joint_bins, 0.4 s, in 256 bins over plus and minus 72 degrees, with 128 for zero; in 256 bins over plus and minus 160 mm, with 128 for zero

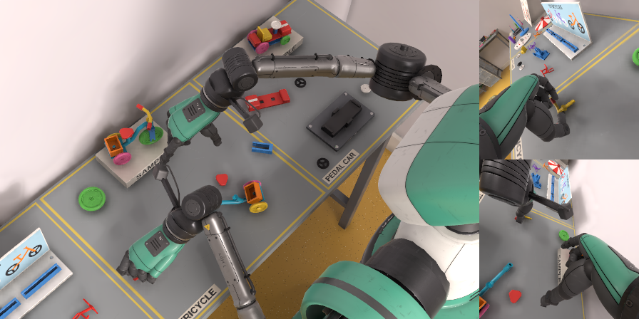R joints 73 20 -64 87 70 -69 -9, 525 67 131, 0 -1 -100, 39 92 0, 72, tips 15 -13 123, 15 105 124, 7 44 74, -10 40 66, -21 39 60. L joints 15 8 -15 113 -34 -112 81, 457 268 17, 10 4 -99, -17 -98 -6, 16, tips 17 -25 106, 17 -69 108, 6 -44 74, -10 -40 66, -21 -39 59. Torso joints 242. Base. Camera 35 566 1277, 30 -41 -86, -74 -67 6

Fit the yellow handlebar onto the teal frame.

128 128 128 128 128 128 128 192 128 128 128 128 128 128 128 128 128 128 128 128 128 128 128 126 128 128 125 128 132 131 42 128 128 128 128 128 128 128 128 128 128 128 128 128 128 128 128 128 128 128
